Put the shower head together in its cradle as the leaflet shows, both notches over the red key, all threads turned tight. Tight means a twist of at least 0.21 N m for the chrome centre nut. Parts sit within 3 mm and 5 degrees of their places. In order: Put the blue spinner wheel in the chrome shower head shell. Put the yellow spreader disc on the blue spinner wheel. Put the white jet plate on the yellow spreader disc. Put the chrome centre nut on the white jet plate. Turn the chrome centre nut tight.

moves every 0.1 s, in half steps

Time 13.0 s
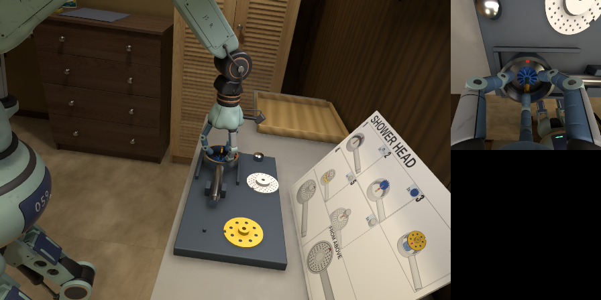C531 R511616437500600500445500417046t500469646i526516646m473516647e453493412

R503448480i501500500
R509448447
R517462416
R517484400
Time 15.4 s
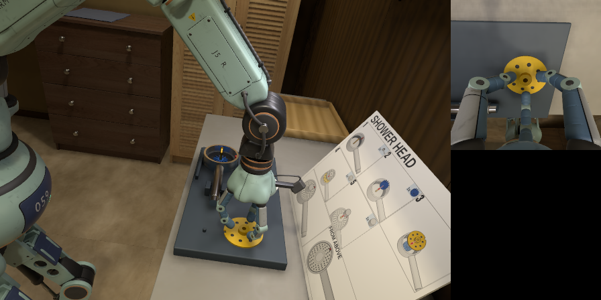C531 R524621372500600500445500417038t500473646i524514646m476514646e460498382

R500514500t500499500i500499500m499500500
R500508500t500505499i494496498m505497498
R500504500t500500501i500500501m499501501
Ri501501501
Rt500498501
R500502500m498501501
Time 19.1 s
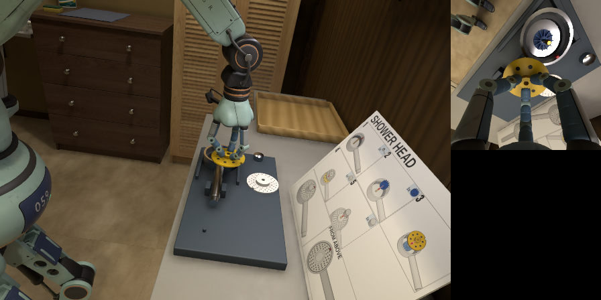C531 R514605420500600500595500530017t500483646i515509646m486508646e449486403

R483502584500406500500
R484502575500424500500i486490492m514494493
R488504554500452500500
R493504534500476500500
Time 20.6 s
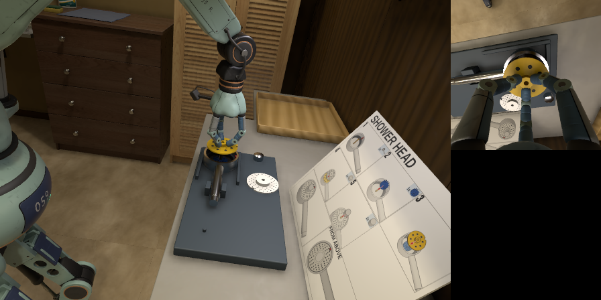C531 R511608436498600500569501572017t500483646i515508646m486508646e449489411

R500510500
R500510500
R500512500
R500512500
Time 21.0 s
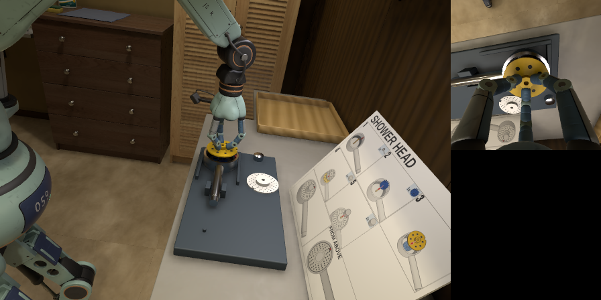C531 R511610436498600500569501572017t500483646i515508646m486508646e451490411

R500510500
R500510500
R500512500
R500512500
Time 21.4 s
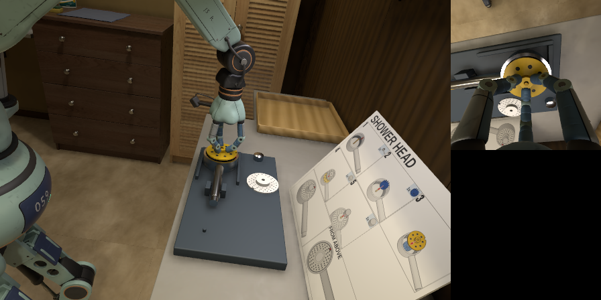C531 R511613436498600500569501572017t500483646i515508646m486508646e452492412

R500510500
R498510499
R498510499
R500510500
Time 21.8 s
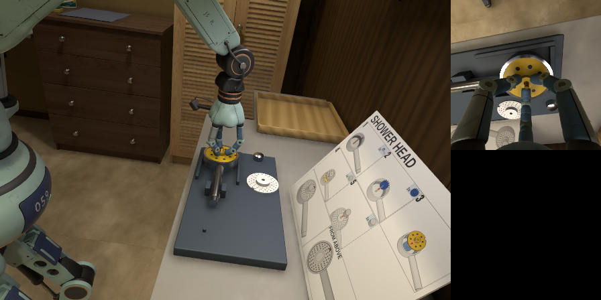C531 R511615436498600500569501572017t500483646i515508646m486508646e452492412

R502512501
R502512501
R500510500
R498510499
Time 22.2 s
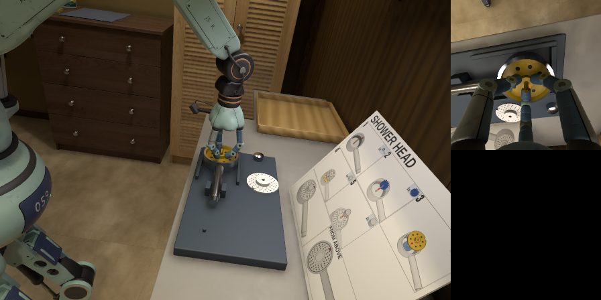C531 R511617436498600500569501572017t500483646i515508646m486508646e454494412

R500508500
hold
R500502500
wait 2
Rt500506497i493495496m507497497
R500500500t500499500i499500500m500499500
R500498500t500498500i502501500m498501500
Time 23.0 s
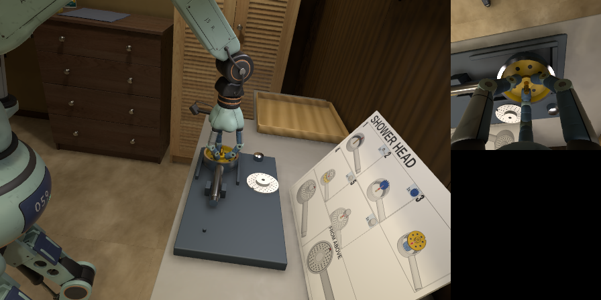C531 R511618436498600500569501572019t500483646i516509646m486509646e454494413

R500492500t500496500i503502500m496502500
R500474500t500490500i509505500m491506500
R504456498t500486500i512507500m488507500
R521446485500498500500t500489500i509505500
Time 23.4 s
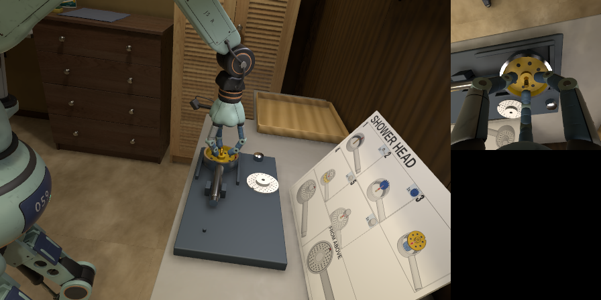C531 R511612436498600500569501572037t500473647i523513647m478513646e452492412

R544448471500494500500i505503500
R567468457501490498500
R579492448501488498500
R586504445498488499500
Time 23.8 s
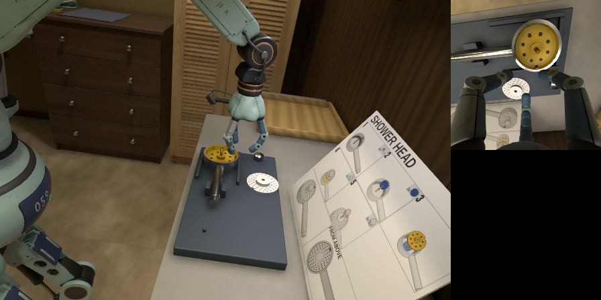C531 R524605427499600501564500576049t500467647i528516647m472516646e455494407

R582512447499488497500
R562532461499490497500
R540548473499492497500
R520544487
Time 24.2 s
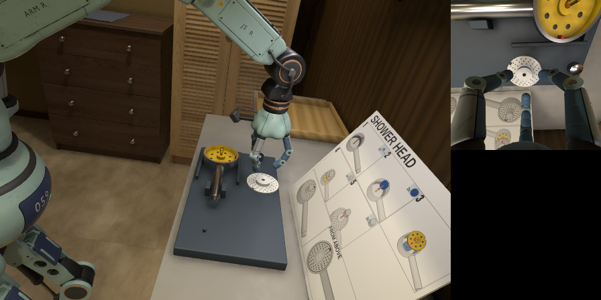C531 R538612418499600500558500581049t500467647i528516647m472517646e464505404

R508530495
R502518501
R499510502
hold
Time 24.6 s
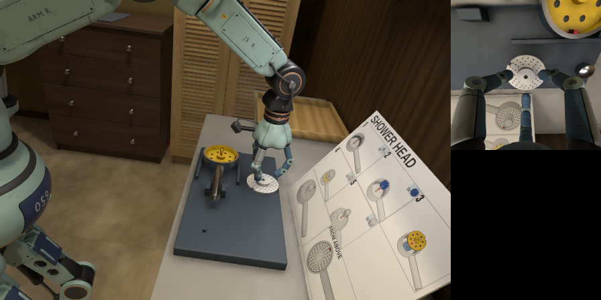C531 R539616417500600500558500581049t500467647i528516647m472517646e466508404

R500500500
hold
hold
R502512501
R504524500
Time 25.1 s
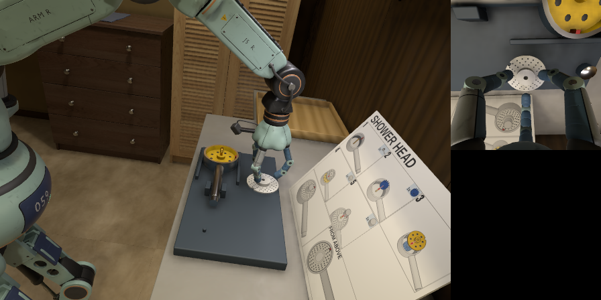C531 R539618418500600500558500581049t500467647i528516647m472517646e466508404

R503526499
R500522500
R500516500
R500510500
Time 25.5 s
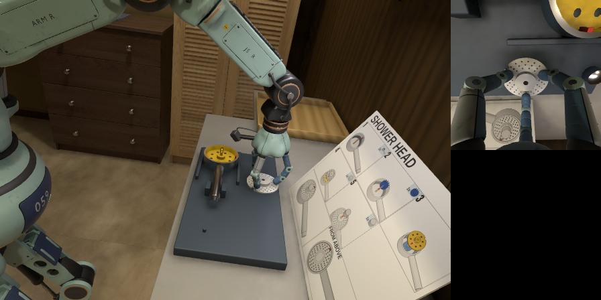C531 R540622417500600500558500581049t500467647i528516647m472517646e468511404

hold
hold
R500502500t500505500i496498500m503498500
hold
Ri496498500
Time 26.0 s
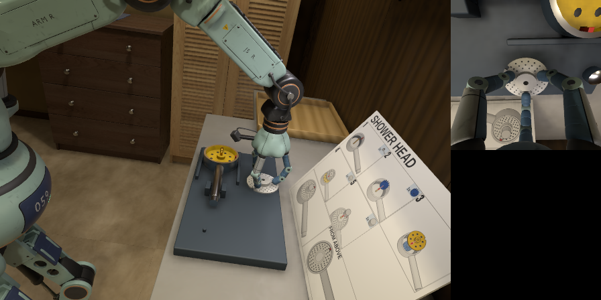C531 R540622417500600500558500581043t500471646i525515647m474515646e468512404

Rt500505500i496497500m503498500
Ri496497500m503498500
Rt500505500i496498500m503498500
R500504500t500505500i496498500m503498500
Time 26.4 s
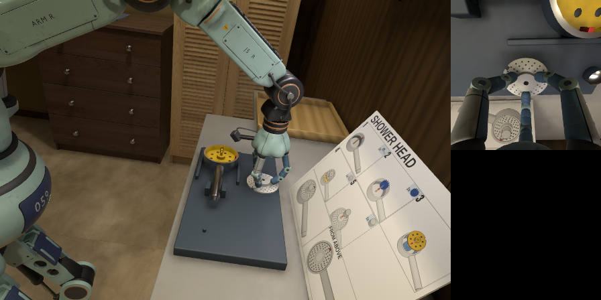C531 R540622417500600500558500581034t500475647i522513647m478513646e468512404

R500506500t500499500i499500500m503498501
R500510500t500499500m503498501
R502514501t500504499i495497498m503498499
Rt500509497i489495496m508496496
Rt500514495i484492493m514493493
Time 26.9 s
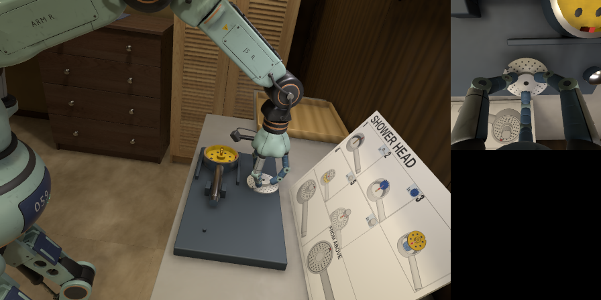C531 R540622417500600500558500581032t500476646i521512646m479512646e468512404

Ri484491493m514492493
hold
R499508502m513493494
R499490502
R500470500500496500500
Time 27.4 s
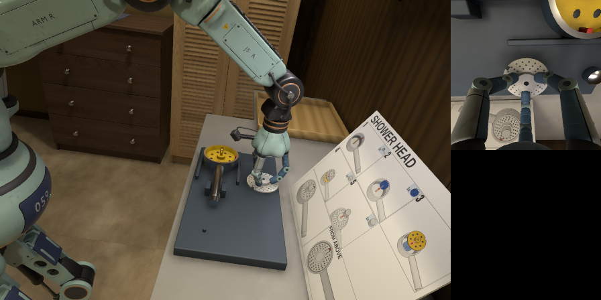C531 R540621417500600500558500582031t500477646i520512646m479511646e468511404

R500448500500478500500
R497440501500454500500
R488442509500426500500
R475448517498402499500
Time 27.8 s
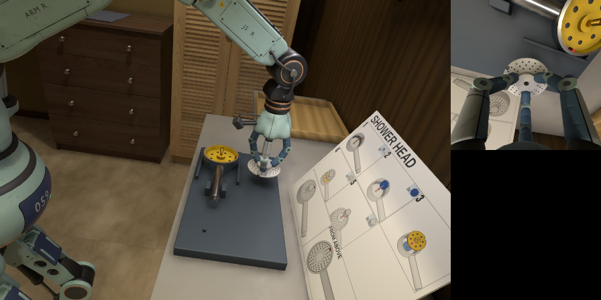C531 R538609419500600500518500598031t500477646i520512646m479511646e464505404

R461464525498392499500i485490493m514493494
R452486529498394499500
R449496532500394500500
R450498535499392502500
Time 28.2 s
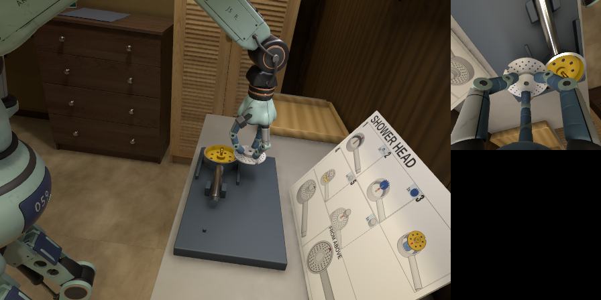C531 R528605425500600500442500581031t500477646i521512646m480512646e457496406

R448500534497392501500
R447502533498394499500
R447500533500400500500
R449500532499412502500
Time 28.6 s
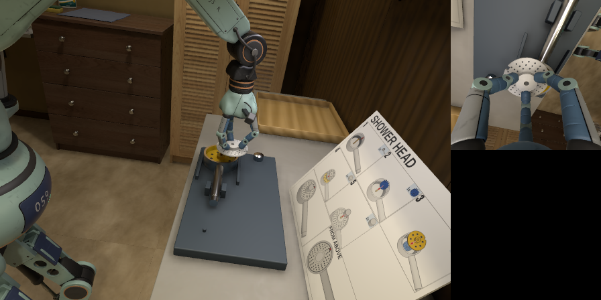C531 R516605433500600500402500517031t500477646i521512646m480512646e451490409

R460504527500436500500
R472506518500462500500
R485506509
R493506503502496501500
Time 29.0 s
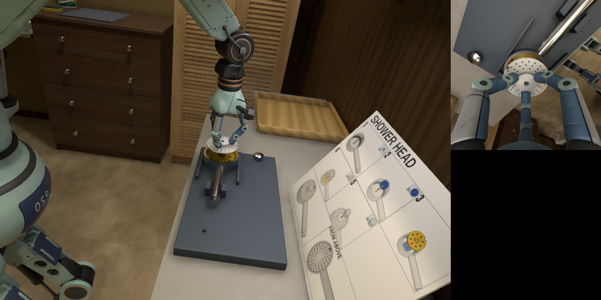C531 R511607436500600500400500493031t500477646i521512646m480512646e448488411

R499504502
R500502500500500500500
hold
hold
Rt500511496i485489493m514494493
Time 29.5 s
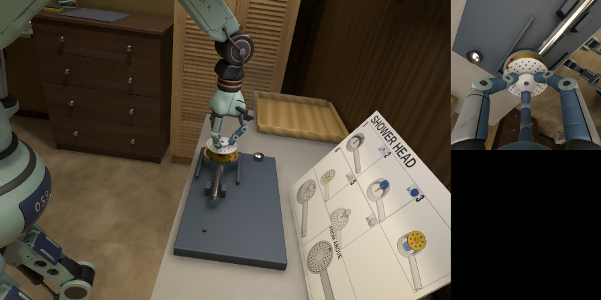C531 R511607436500600500400500492031t500477646i521512646m480512646e449488411

hold
hold
R502500501
R502502501
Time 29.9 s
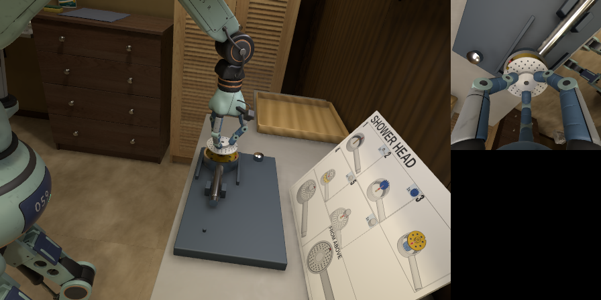C531 R511607436500600500400500493031t500477646i522511647m481512645e449488411

R502506501500498500500m512493494
R503510499
R501510498
R500510500
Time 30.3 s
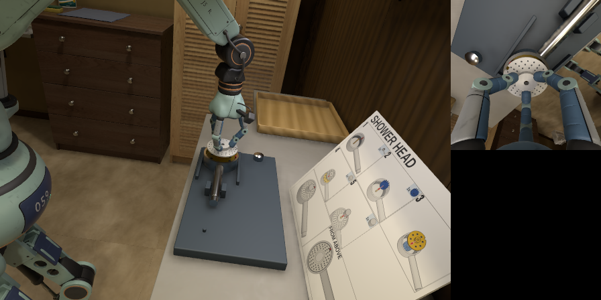C531 R511609436500600500400500492031t500477646i522511647m481512645e450489411

R500510500i483491492m512493495
R500512500
R500512500
R500510500
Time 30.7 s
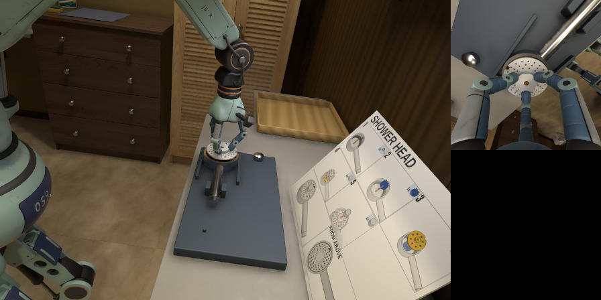C531 R511612436500600500400500492031t500477646i521512647m480512646e451491412

R500510500
R500512500
R500512500
R500510500
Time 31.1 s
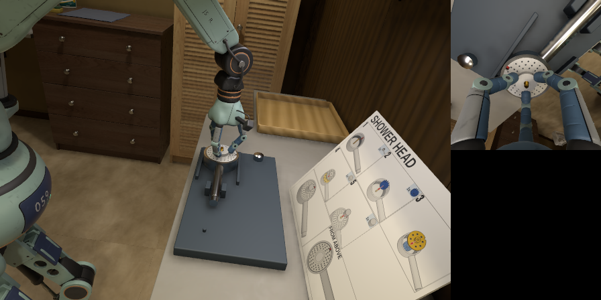C531 R511614436500600500400500492031t500477646i521512647m480512646e452492412

R500508500
hold
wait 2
Rt500506498i492495497m507496497
Rt500499500i499500500m501500500
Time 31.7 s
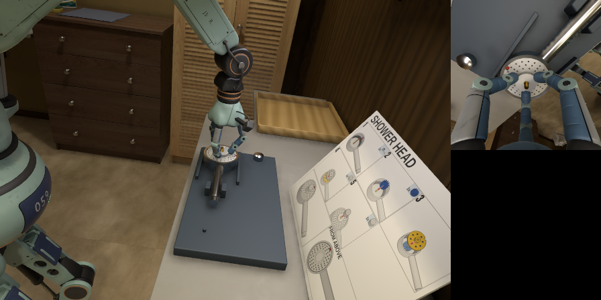C531 R511614436500600500400500492031t500477646i521512646m480512646e452492412

Rt500498500i502501500m498501500
Rt500496500i504502500m497502500
Rt500496500i504502500m496502500
Rm497502500
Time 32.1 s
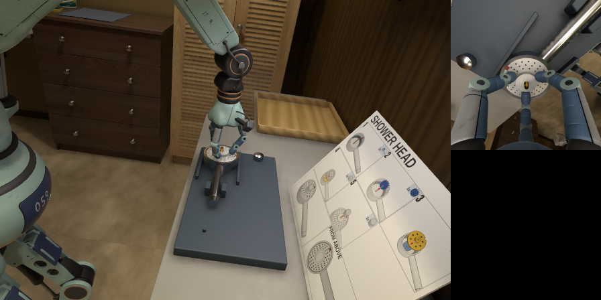C531 R511615436500600500400500492038t500473646i523513646m476514646e452492412

Rt500497500i503502501
Ri503502501
R500490500i503502501
R502466501i504502501
R523454509i501501500
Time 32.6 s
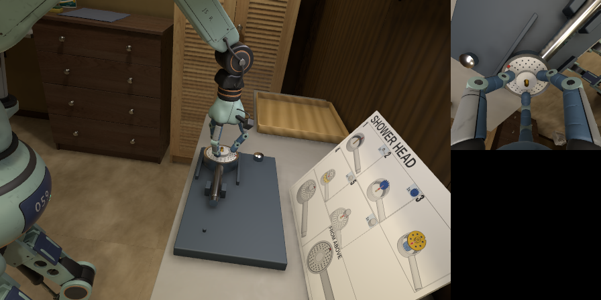C531 R511611436500600500400500492043t500471646i526515647m475515646e451491412

R559460522
R587476535
R600492540m499500501
R593514536
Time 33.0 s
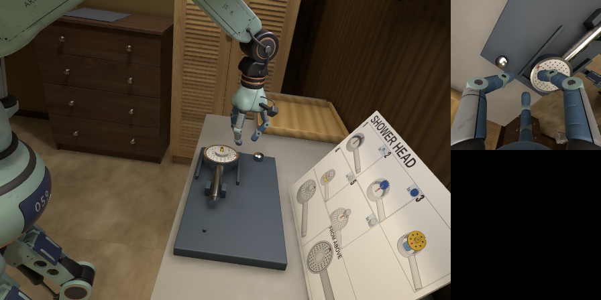C531 R528606443500600500400500492044t500470646i527515647m475515646e458500415

R574538529
R549548519
R524544510
R508528503
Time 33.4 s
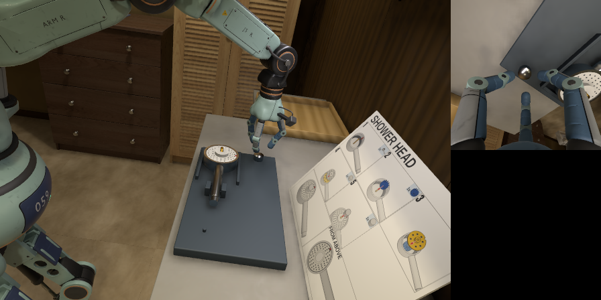C531 R540614447499600500400499492044t500470646i527515647m474515647e466515418

R500516500
R498508499
hold
hold
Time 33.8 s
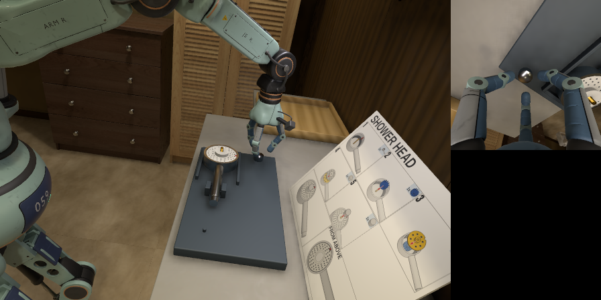C531 R539616447500600500400500492044t500470646i527515647m474515647e466516419

R500500500500502500500
hold
hold
R502512501
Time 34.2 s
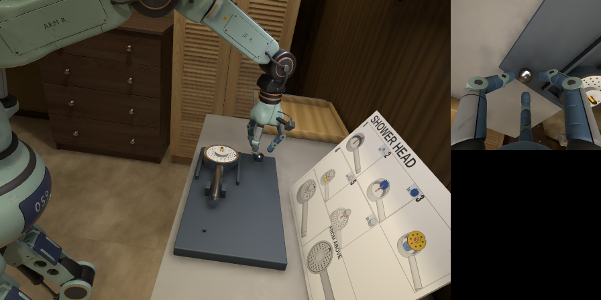C531 R539616447500600500400500493044t500470646i527515647m474515647e466516419

R501522503
R501526503
R500522500
R498516499
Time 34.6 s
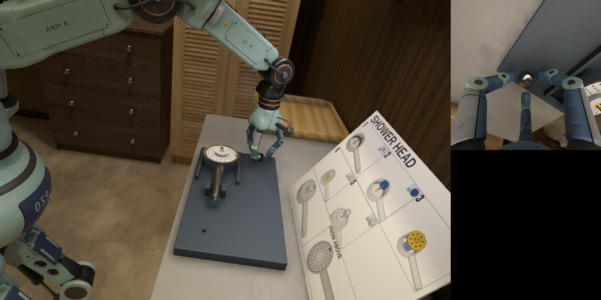C531 R540621447500600500400500493044t500470646i527515647m474515647e468519419

R500508500
hold
R500502500
hold
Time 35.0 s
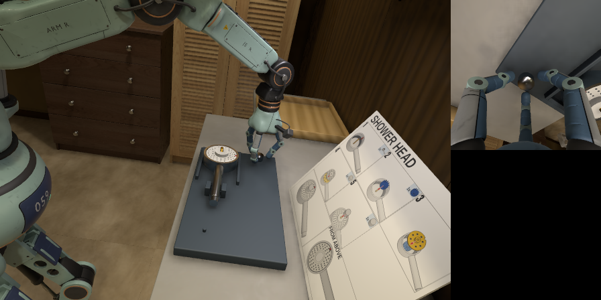C531 R540622447500600500400500493044t500470646i527515647m474515647e468519419

hold
Rt500505500i495497500m505497500
hold
R500502500t500505500m505497500
